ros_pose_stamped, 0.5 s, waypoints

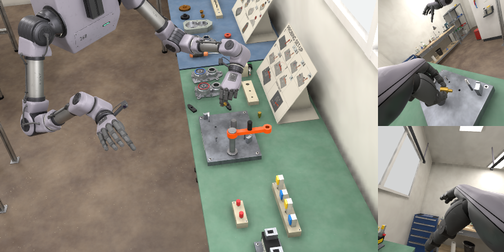R 569 -331 384, 88 -15 -44, 32 -50 80, 96, tips 15 -12 123, 26 105 124, 5 106 125, -16 106 122, -40 102 103. L 508 269 126, 3 -28 -96, -30 91 -27, 2, tips 14 -35 124, 21 -58 125, 5 -45 63, -12 -43 56, -28 -40 51. Base. Camera 1398 -953 1333, -50 56 -66, 78 62 -7
right_pose: {position: {x: 0.5690, y: -0.3308, z: 0.3842}, orientation: {x: 0.757, y: 0.385, z: 0.423, w: 0.316}}
right_gripper: {position: 0.0960}
right_thumb: {thumb_x: 0.0150, thumb_y: -0.0121, thumb_z: 0.1231}
right_index: {index_x: 0.0259, index_y: 0.1054, index_z: 0.1244}
right_middle: {middle_x: 0.0050, middle_y: 0.1063, middle_z: 0.1253}
right_ring: {ring_x: -0.0161, ring_y: 0.1062, ring_z: 0.1217}
right_little: {little_x: -0.0397, little_y: 0.1020, little_z: 0.1032}
left_pose: {position: {x: 0.5077, y: 0.2688, z: 0.1259}, orientation: {x: 0.153, y: -0.978, z: 0.140, w: 0.009}}
left_gripper: {position: 0.0016}
left_thumb: {thumb_x: 0.0139, thumb_y: -0.0350, thumb_z: 0.1241}
left_index: {index_x: 0.0214, index_y: -0.0582, index_z: 0.1254}
left_middle: {middle_x: 0.0050, middle_y: -0.0449, middle_z: 0.0629}
left_ring: {ring_x: -0.0118, ring_y: -0.0427, ring_z: 0.0555}
left_little: {little_x: -0.0277, little_y: -0.0399, little_z: 0.0508}
base: {forward: 0.0000, left: 0.0000, turn_left: 0.000}

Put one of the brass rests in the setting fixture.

right_pose: {position: {x: 0.5690, y: -0.3306, z: 0.3842}, orientation: {x: 0.756, y: 0.386, z: 0.424, w: 0.315}}
left_pose: {position: {x: 0.5286, y: 0.1992, z: 0.1201}, orientation: {x: -0.064, y: -0.946, z: 0.223, w: -0.228}}
left_gripper: {position: 0.0000}
left_thumb: {thumb_x: 0.0179, thumb_y: -0.0524, thumb_z: 0.1182}
left_index: {index_x: 0.0204, index_y: -0.0415, index_z: 0.1185}
left_middle: {middle_x: 0.0050, middle_y: -0.0447, middle_z: 0.0630}
left_ring: {ring_x: -0.0116, ring_y: -0.0425, ring_z: 0.0558}
left_little: {little_x: -0.0275, little_y: -0.0399, little_z: 0.0508}
